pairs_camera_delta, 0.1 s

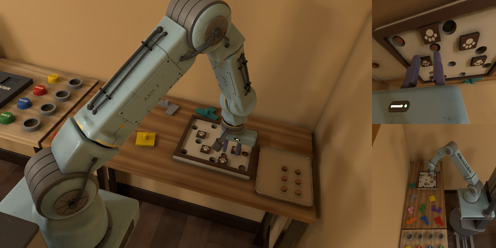R 130 78 964, -7 75 66, -94 -27 20, 28. Base. Camera 726, 7 -76 -65

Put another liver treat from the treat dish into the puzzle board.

position x=+40 y=+4 z=-3 rotation rx=-0.3 ry=+4.2 rz=+4.3 | base forward=+0 left=+0 turn_left=+0.0
